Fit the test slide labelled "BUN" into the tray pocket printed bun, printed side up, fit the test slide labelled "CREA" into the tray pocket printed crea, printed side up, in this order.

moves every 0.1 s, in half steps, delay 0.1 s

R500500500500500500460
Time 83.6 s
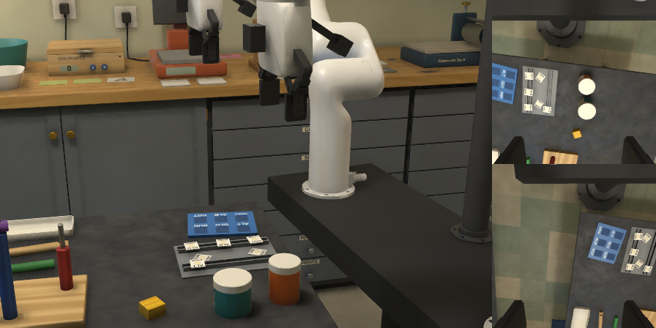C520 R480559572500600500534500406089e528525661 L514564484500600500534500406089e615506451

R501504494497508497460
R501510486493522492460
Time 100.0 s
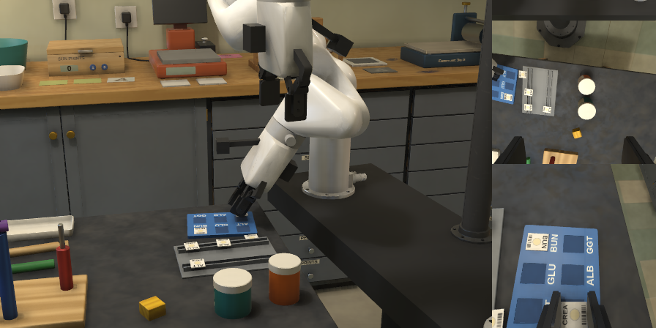C520 R497628548452588501488492599027e504525597 L514564484500600500534500406089e616506451

R494508499506500464500
R497506497503500476500
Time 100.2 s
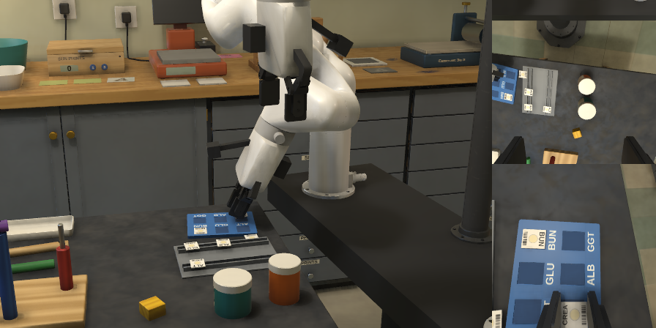C520 R496629548464593503487492599027e499527601 L514564484500600500534500406089e616506451

R498504498
hold
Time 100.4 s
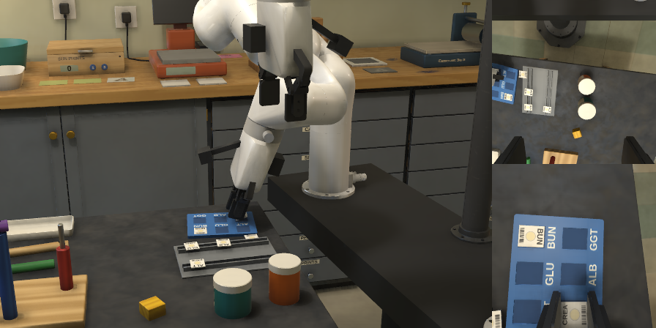C520 R496630548471596503487492599027e497529602 L514564484500600500534500406089e616506451

R498502498500502500500
R498502500494504499500
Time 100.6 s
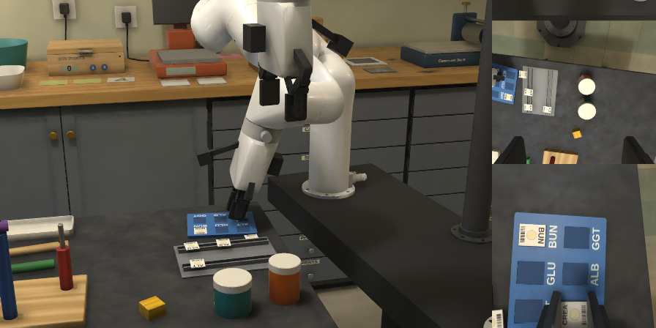C520 R496630548471596503487492599027e497529602 L514564484500600500534500406089e615506451

R500504500488504497500
R500502502
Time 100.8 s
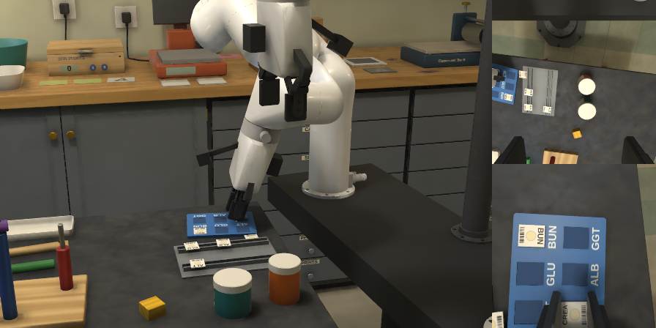C520 R496630547472596502488495599027e498528604 L514564484500600500534500406089e615506451

R498500500
hold
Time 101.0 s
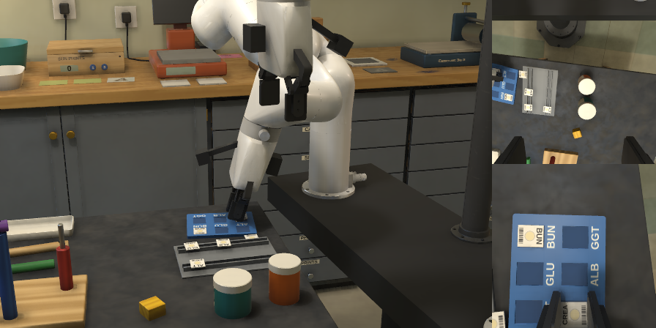C520 R496630547472596499489498599027e498528605 L514564484500600500534500406089e616506451

R498502500
hold
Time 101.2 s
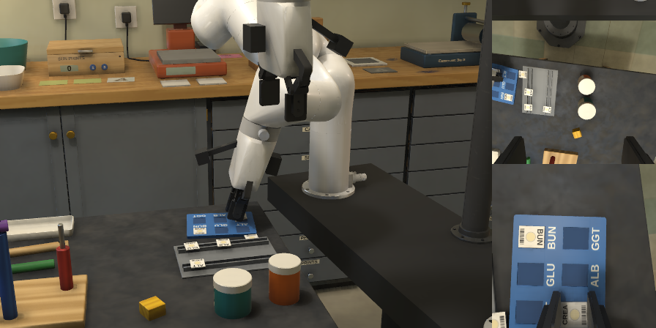C520 R496630547472596499489498599027e498528605 L514564484500600500534500406089e616506451

hold
R500500500498500500510
